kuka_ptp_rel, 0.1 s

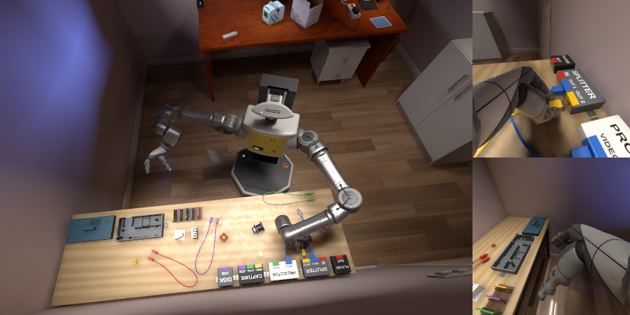R joints -10 86 50 118 -117 99 -82, 465 -540 243, 55 15 -82, 25 -97 0, 104, tips 9 -10 133, 25 112 135, 6 113 135, -11 113 131. L joints 90 57 -93 96 -116 106 3, 644 329 33, 53 22 -82, 42 -91 3, 7, tips 16 -35 134, 17 -67 135, 7 -48 68, -11 -47 60. Torso joints 453. Base. Camera 806 35 1335, -43 -15 -89, -26 96 -3

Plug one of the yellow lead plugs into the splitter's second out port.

R: PTP_REL {A1 0.14, A2 0.26, A3 0.08, A4 -0.20, A5 0.20, A6 0.13, A7 -0.04}
L: PTP_REL {A1 0.86, A2 0.16, A3 -0.93, A4 -0.38, A5 0.52, A6 -0.83, A7 -0.21}
L: GRIP(0.0)
SET_torso({t1 -2.3})
